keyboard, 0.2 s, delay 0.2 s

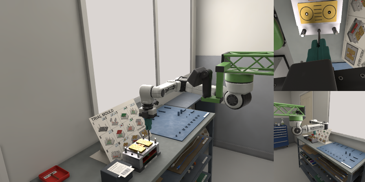R 36 548 1165, 0 100 0, -87 0 49, 4. Base. Camera 717, -2 26 96, 100 6 0

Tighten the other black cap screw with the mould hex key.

> e25 x4
